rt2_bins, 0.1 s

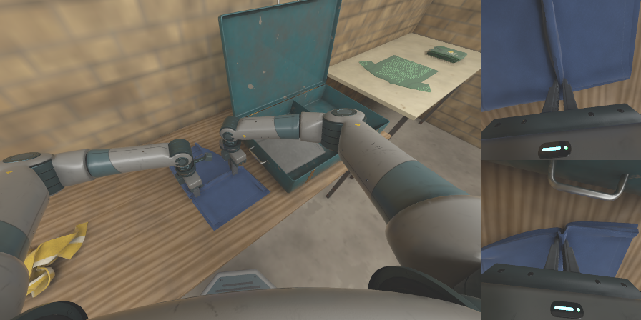R 607 -17 17, 0 0 -100, -87 -50 0, 9. L 510 147 17, 0 0 -100, -87 -49 1, 10. Base. Head -5 52. Camera 130 -6 712, 61 -5 -79, -9 -100 0

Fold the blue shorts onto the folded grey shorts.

0 128 128 130 128 128 128 253 128 128 130 128 128 128 244 128 128 128 128 128
